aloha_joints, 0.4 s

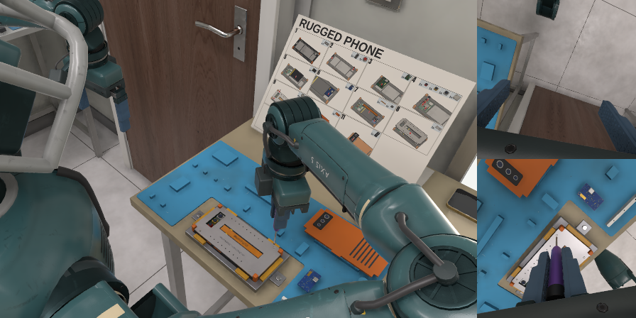R joints 127 42 -116 115 -65 80 100, 394 -164 955, 1 0 -100, -58 -81 0, 14. L joints 133 62 -107 128 118 -97 73, 318 239 1003, 1 2 -100, -15 99 2, 110. Torso joints 291. Base. Camera 15 -400 1495, 55 49 -68, 68 -73 3
[2.327, 1.087, -1.860, 2.233, 2.060, -1.688, 1.272, 1.00, 2.221, 0.738, -2.018, 2.005, -1.140, 1.399, 1.748, 0.13, 0.291, 0.000, 0.000, 0.000]

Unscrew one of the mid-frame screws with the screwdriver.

[2.328, 1.087, -1.859, 2.232, 2.062, -1.689, 1.272, 1.00, 2.314, 0.701, -2.133, 2.007, -1.083, 1.322, 2.584, 0.00, 0.290, 0.000, 0.000, 0.000]
